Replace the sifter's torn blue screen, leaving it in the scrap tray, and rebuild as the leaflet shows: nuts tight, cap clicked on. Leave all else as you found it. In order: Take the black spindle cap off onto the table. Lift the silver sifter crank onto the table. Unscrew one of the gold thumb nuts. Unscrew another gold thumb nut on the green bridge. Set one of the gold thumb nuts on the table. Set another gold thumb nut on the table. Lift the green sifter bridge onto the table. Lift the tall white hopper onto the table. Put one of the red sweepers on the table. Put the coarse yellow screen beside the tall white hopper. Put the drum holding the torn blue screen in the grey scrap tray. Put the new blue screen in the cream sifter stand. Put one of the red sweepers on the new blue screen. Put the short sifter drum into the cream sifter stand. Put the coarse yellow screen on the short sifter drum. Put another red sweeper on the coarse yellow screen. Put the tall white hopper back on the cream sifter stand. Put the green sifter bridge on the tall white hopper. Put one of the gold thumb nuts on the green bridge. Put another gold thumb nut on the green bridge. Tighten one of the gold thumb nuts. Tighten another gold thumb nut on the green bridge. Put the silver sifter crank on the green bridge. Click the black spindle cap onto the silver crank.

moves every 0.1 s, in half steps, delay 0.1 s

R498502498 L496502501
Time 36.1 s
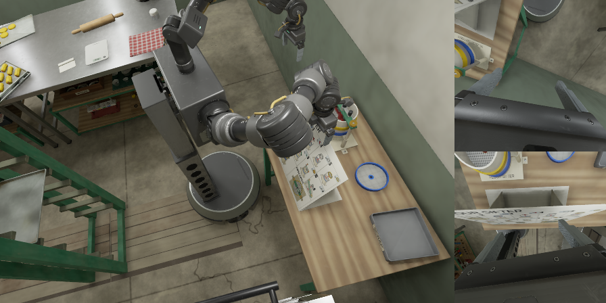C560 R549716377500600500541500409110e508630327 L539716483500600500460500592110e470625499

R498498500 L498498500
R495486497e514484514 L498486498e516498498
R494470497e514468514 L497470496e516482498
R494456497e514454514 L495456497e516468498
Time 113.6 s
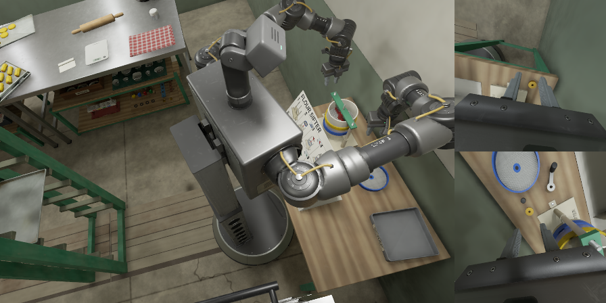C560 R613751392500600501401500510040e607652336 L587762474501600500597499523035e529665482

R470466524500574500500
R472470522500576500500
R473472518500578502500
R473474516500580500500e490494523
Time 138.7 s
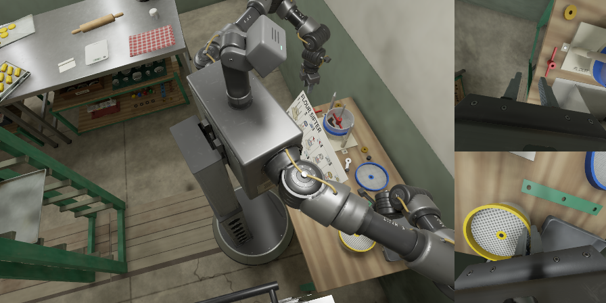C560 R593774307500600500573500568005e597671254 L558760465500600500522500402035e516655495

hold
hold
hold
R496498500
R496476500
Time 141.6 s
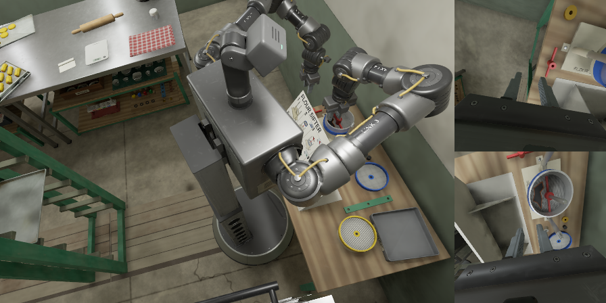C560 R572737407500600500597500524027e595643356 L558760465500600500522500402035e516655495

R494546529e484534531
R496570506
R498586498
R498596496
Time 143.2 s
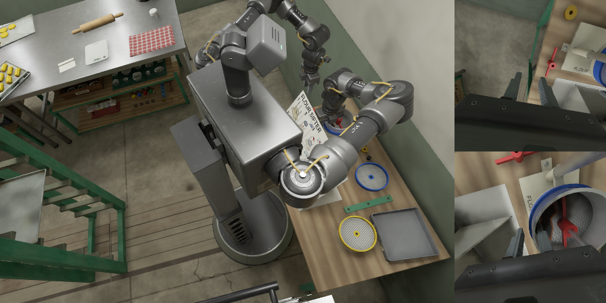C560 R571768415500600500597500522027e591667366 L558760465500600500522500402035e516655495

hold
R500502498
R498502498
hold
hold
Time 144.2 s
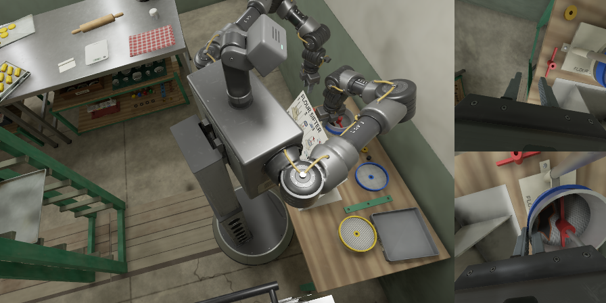C560 R572764415499600500597500522008e592664365 L558760465500600500522500402035e516655495

R498402498
R496402498
R496402498
R498406498e487422493
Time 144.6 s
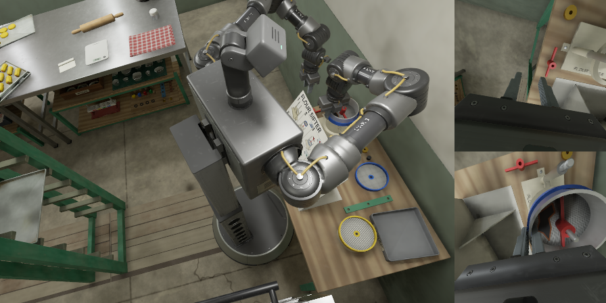C560 R572746415500600501598500522008e593652362 L558760465500600500522500402035e516655495

R498414498e481416493
R500428494
R504452478500502498500
R515476455500506500500
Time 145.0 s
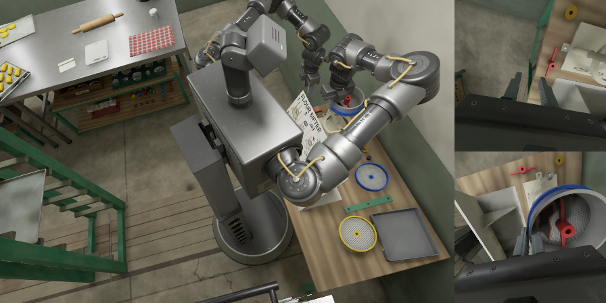C560 R572729415500600500597500522008e590636360 L558760465500600500522500402035e516655495

R528500426500510500500
R539514405500514500500
R540524393500518500500e551514412
R540528391498522498500
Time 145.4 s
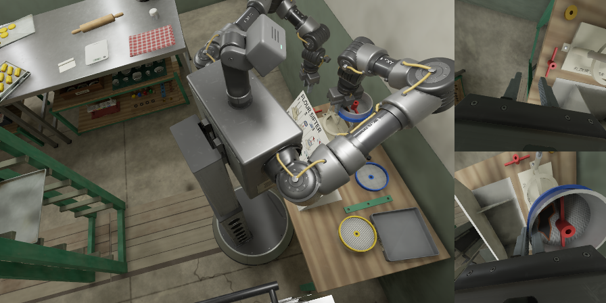C560 R577727403500600501599500516008e597635348 L558760466500600500522500402035e515655495

R538530391498524498500
R538532393498526498500
R538534395500528500500
R540538395500532500500e528530396
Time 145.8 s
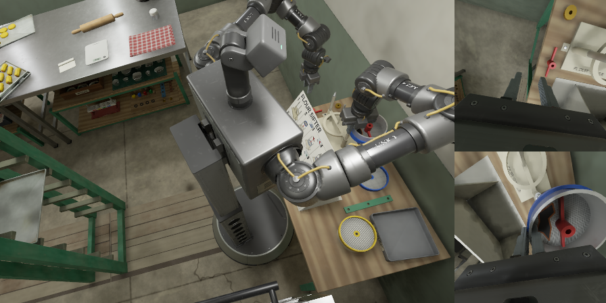C560 R585733381500600500600500500008e606639329 L558760465500600500522500402035e516655495

R540540395500532500500
R538540395500532498500
R536542397500534498500
R536546399498534498500
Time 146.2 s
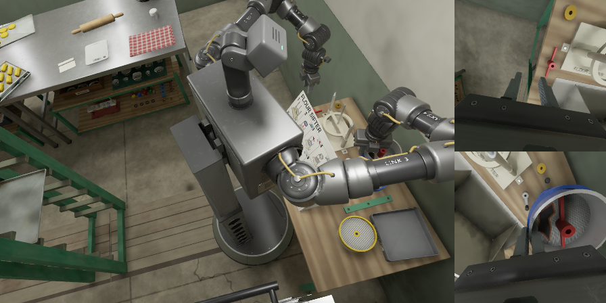C560 R593740361499600501598501479008e610645308 L558760465500600500522500402035e515655495

R538548399498534498500
R538550401500534498500
R536554401500532498500
R535558403500530498500
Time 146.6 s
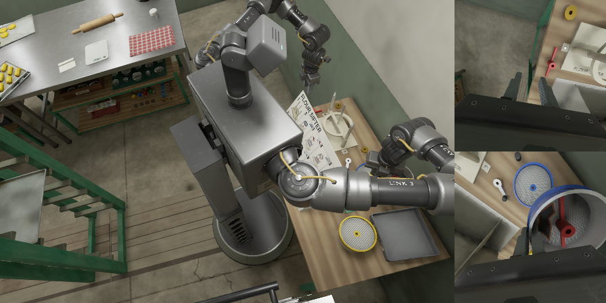C560 R601750341500600500590500457008e610653287 L558760465500600500522500402035e515655495

R535560407500530498500
R533564409498528500500
R532572415498526498500
R528578420500524498500
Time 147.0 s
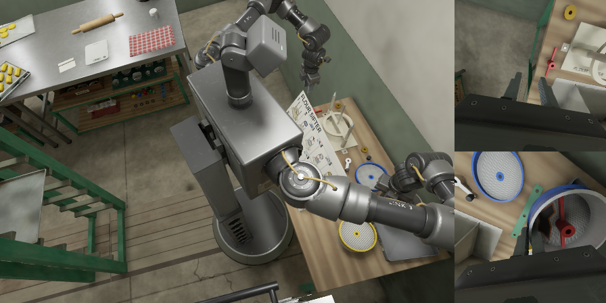C560 R609762323499600500580501440008e605662269 L558760465500600500522500402035e516655495

R525584432500520498500e488542481
R520586444500516498500e496538496
R511576467500510498500
R503558486500506498500
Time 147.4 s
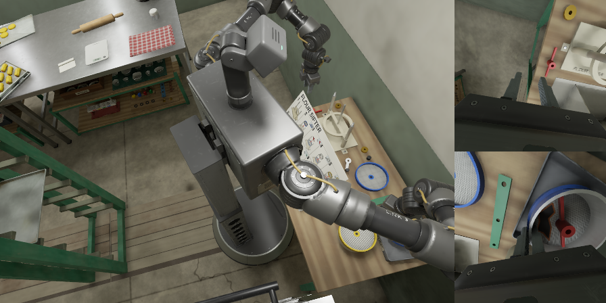C560 R614779309499600500570501429008e601670261 L558760465500600500522500402035e516655495

R500536498498504498500
R498520500
hold
R494504498500500500500
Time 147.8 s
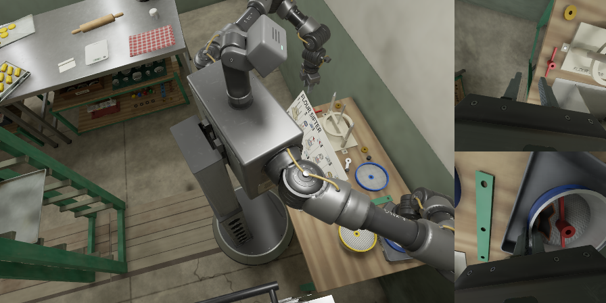C560 R615787307500600500568500427008e601675262 L558760465500600500522500402035e516655495

hold
hold
hold
hold
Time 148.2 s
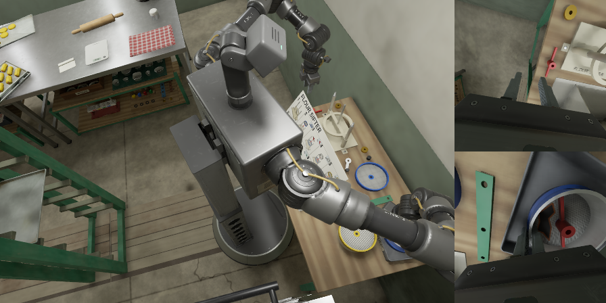C560 R615787307500600500568500427008e601675262 L558760465500600500522500402035e516655495

hold
hold
hold
R496504500500500500510
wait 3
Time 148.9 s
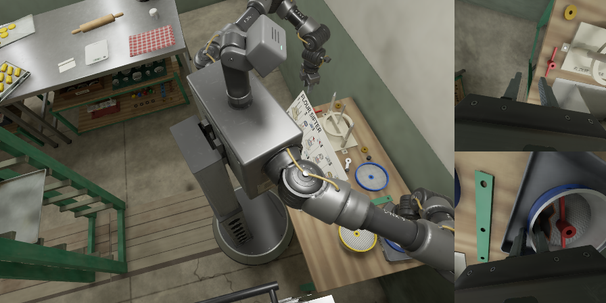C560 R615788307500600500568500427018e601675262 L558760465500600500522500402035e516655495

R496492500
R496472500
R496452500
R496438498
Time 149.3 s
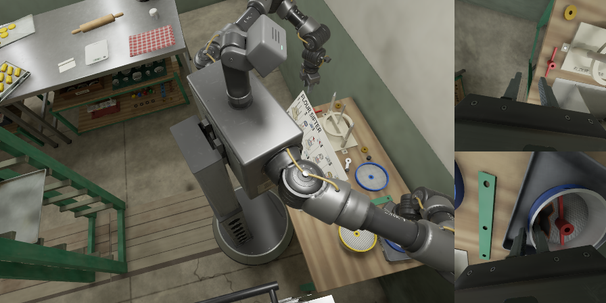C560 R615784307500600500568500427018e601674261 L558760465500600500522500402035e516655495

R496440506
R494456525
R488476549498500500504
R482490578e541498583
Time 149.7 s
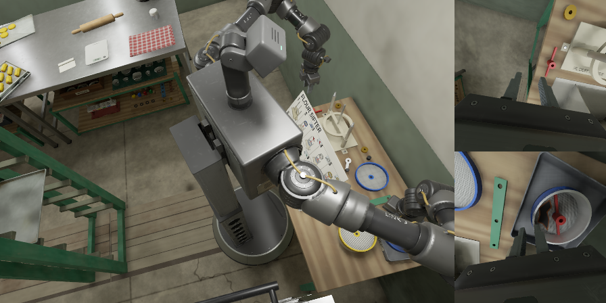C560 R615774310500600501568500426018e600669259 L558760465500600500522500402035e516655495

R478498598e544504599
R476500608e543504609
R474502610
R474504610
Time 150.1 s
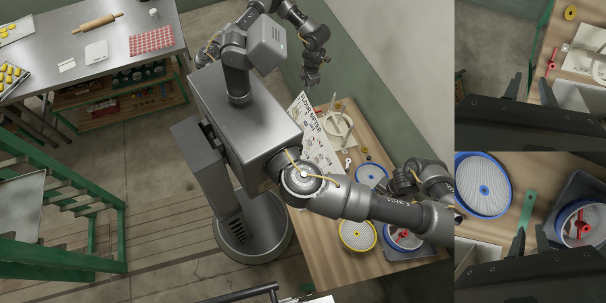C560 R611773329500600500568500426022e607669274 L558760465500600500522500402035e516655495

R474504610
R474506610
R476508608e509514616
R476510604e503512612
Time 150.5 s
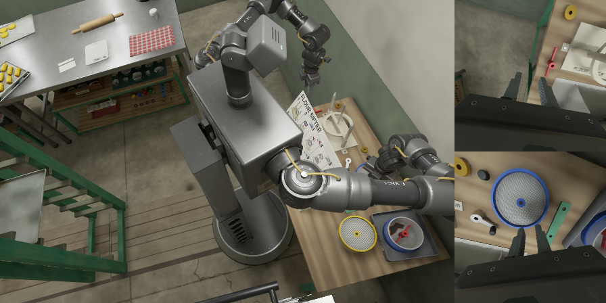C560 R607774350500600500568500426022e611672296 L558760465500600500522500402035e516655495

R477510594e498512598
R482512572e494516577
R488512549e492518557
R494508523e495512533
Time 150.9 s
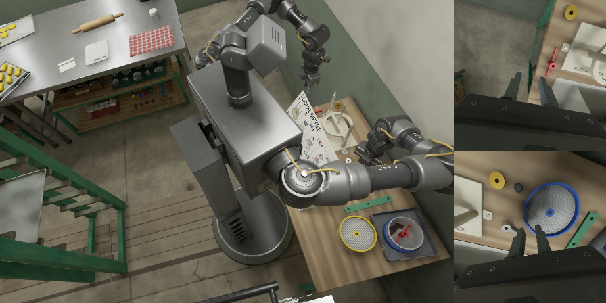C560 R603776367500600499568500426022e611674314 L558760466500600500522500402035e515655495

Re497506516
hold
hold
R498522500
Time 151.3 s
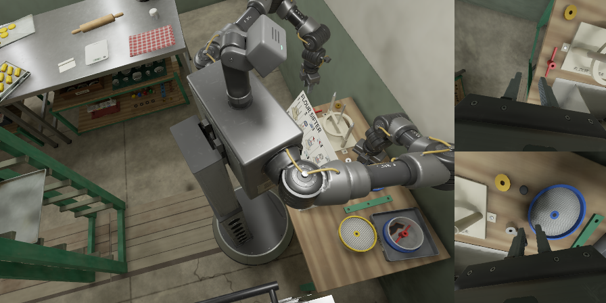C560 R603777369500600500568500426022e611675318 L558760465500600500522500402035e516655495

R498542502
R498554500
R500546498
R498534498
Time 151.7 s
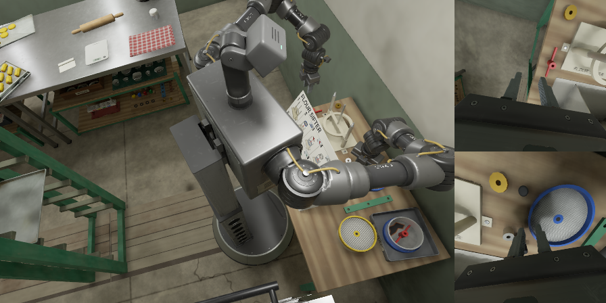C560 R603784369500600499568500426022e610680319 L558760465500600500522500402035e516655495

R496520498502498500500
R496508500
R496504498500500500478
hold
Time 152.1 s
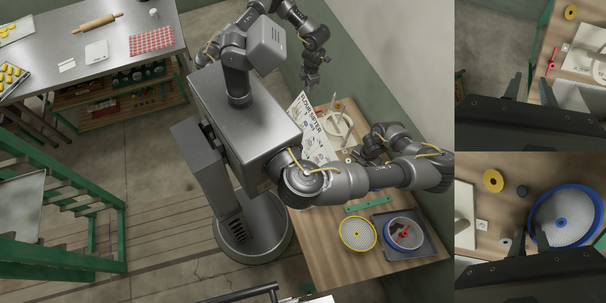C560 R603788369500600500568500427022e609683319 L558760465500600500522500402035e516655495

hold
hold
R498496500
R498476500500498500500
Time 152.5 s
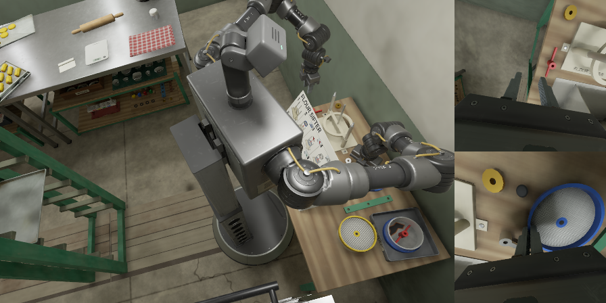C560 R603788369500600500568500427004e609683319 L558760465500600500522500402035e516655495

R496452500500496500500e506464504
R496422502500490498500e510440499
R492400503500482500500e508430503
R491388509500472500500e506420504
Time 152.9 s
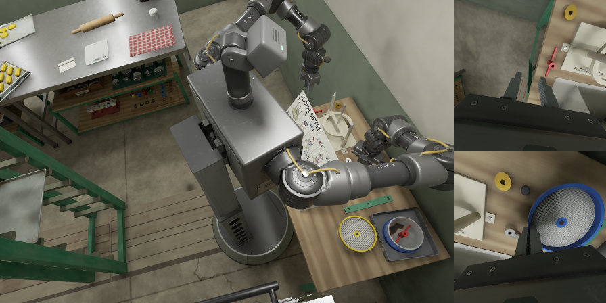C560 R603777370500600501571500430004e611677318 L558760465500600500522500402035e516655495

R487386513500466500500
R481392519498462500500
R478392526498460500500
R473396536498456500500
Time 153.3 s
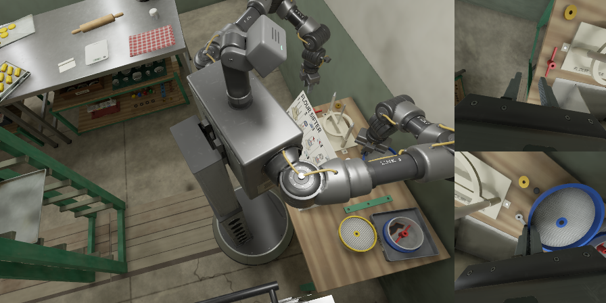C560 R601755373500600501585500448004e611661318 L558760465500600500522500402035e516655495

R465400545500454500500e482424548
R456410556500454500500e471410564
R451420562500454500500e465416571
R445434572500454500500
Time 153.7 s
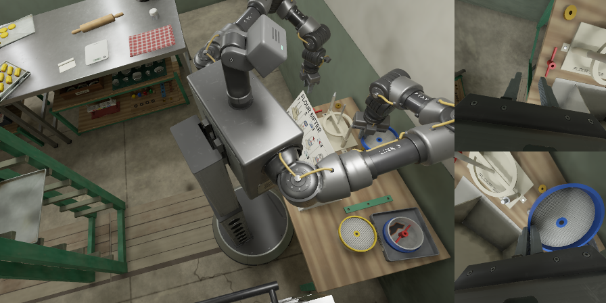C560 R594736382500600501597500477004e608644325 L558760465500600500522500402035e516655495

R440448581500456500500
R437468587500460500500
R433482591500464500500
R435498589500470500500e451502596
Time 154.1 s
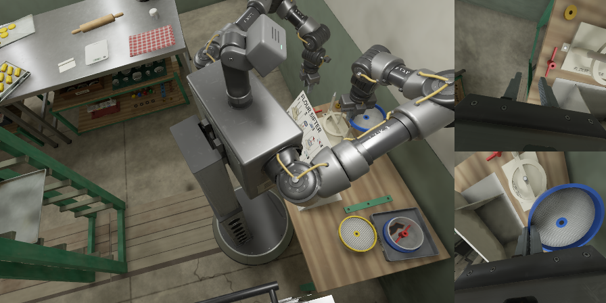C560 R583727398500600500600500506004e601634341 L558760465500600500522500402035e516655495

R440510581500476500500e451508588
R451518562500482500500
R465522543502490500500
R481520520502496498500
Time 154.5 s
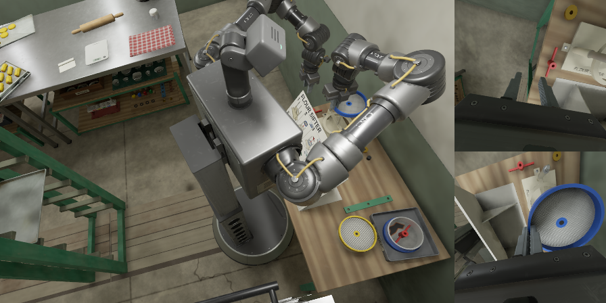C560 R572729413499600499598501521004e591635358 L558760466500600500522500402035e516655495

R492516505
hold
R498504498
hold
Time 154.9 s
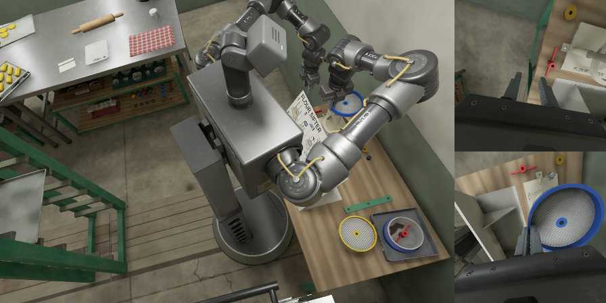C560 R571731415500600500598500522004e590637361 L558760465500600500522500402035e516655495

hold
hold
R498502496
R498504494
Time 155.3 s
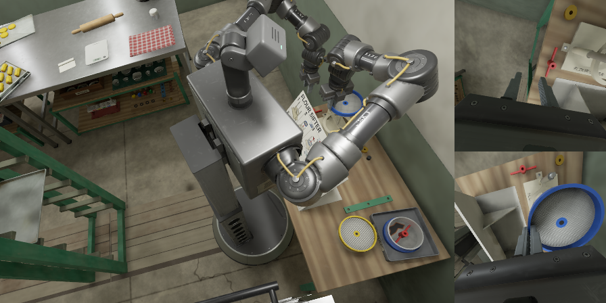C560 R571731415500600500598500522004e590637361 L558760465500600500522500402035e516655495

R498510496
R496518498
R496538498
R498562498
